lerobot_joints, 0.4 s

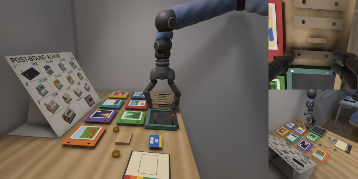R joints 126 58 -133 122 -72 10 -53, 621 -402 31, -1 0 -100, -94 -35 1, 83, tips 0 -54 177, 15 52 178, -15 52 178. Torso joints 594. Base. Camera 347 365 295, 46 -85 -23, -88 -48 -1
{"j1.pos": 126.4, "j2.pos": 58.2, "j3.pos": -132.7, "j4.pos": 121.6, "j5.pos": -71.9, "j6.pos": 10.4, "j7.pos": -52.7, "grip.pos": 55, "thumb_x.pos": 0.0, "thumb_y.pos": -53.7, "thumb_z.pos": 176.6, "index_x.pos": 15.2, "index_y.pos": 52.0, "index_z.pos": 177.9, "middle_x.pos": -15.2, "middle_y.pos": 51.9, "middle_z.pos": 178.0, "t1.pos": 594.0, "forward.pos": 0.0, "left.pos": 0.0, "turn_left.pos": 0.0}

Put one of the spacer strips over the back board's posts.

{"j1.pos": 126.3, "j2.pos": 58.2, "j3.pos": -132.8, "j4.pos": 121.5, "j5.pos": -71.9, "j6.pos": 10.4, "j7.pos": -52.7, "grip.pos": 48, "thumb_x.pos": 0.0, "thumb_y.pos": -48.7, "thumb_z.pos": 176.6, "index_x.pos": 15.2, "index_y.pos": 47.0, "index_z.pos": 177.9, "middle_x.pos": -15.2, "middle_y.pos": 46.9, "middle_z.pos": 178.0, "t1.pos": 593.8, "forward.pos": 0.0, "left.pos": -0.1, "turn_left.pos": 0.0}
